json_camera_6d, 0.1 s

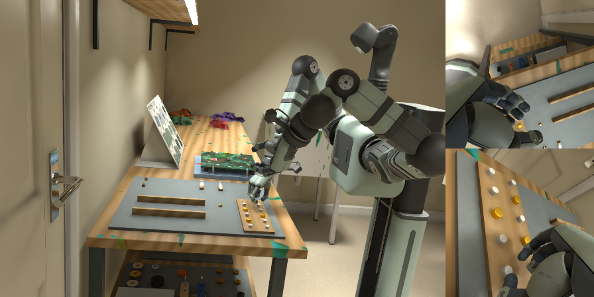R 120 180 1261, -10 97 24, -69 11 -71, 12, tips 15 22 91, 14 57 92, 5 37 62, -8 34 55. L 79 22 904, -62 -1 78, -6 -100 -6, 25, tips 12 -21 105, 18 -58 106, 4 -58 106, -10 -58 102. Base. Camera 500, 9 -97 -24
{"right": {"position": [0.120, 0.180, 1.261], "rotation": [0.714, 0.239, -0.658, -0.693, 0.107, -0.713], "gripper": 0.012, "thumb": [0.015, 0.022, 0.091], "index": [0.014, 0.057, 0.092], "middle": [0.005, 0.037, 0.062], "ring": [-0.008, 0.034, 0.055]}, "left": {"position": [0.079, 0.022, 0.904], "rotation": [-0.778, 0.086, -0.622, -0.063, -0.996, -0.058], "gripper": 0.025, "thumb": [0.012, -0.021, 0.105], "index": [0.018, -0.058, 0.106], "middle": [0.004, -0.058, 0.106], "ring": [-0.010, -0.058, 0.102]}, "base": [0.000, 0.000, 0.000]}

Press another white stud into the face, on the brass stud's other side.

{"right": {"position": [0.119, 0.184, 1.261], "rotation": [0.714, 0.240, -0.658, -0.693, 0.107, -0.713], "gripper": 0.012, "thumb": [0.015, 0.022, 0.091], "index": [0.014, 0.057, 0.092], "middle": [0.005, 0.037, 0.062], "ring": [-0.008, 0.034, 0.055]}, "left": {"position": [0.080, 0.022, 0.904], "rotation": [-0.778, 0.086, -0.622, -0.063, -0.996, -0.058], "gripper": 0.025, "thumb": [0.012, -0.020, 0.105], "index": [0.018, -0.058, 0.106], "middle": [0.004, -0.058, 0.106], "ring": [-0.010, -0.058, 0.102]}, "base": [0.000, 0.000, 0.000]}
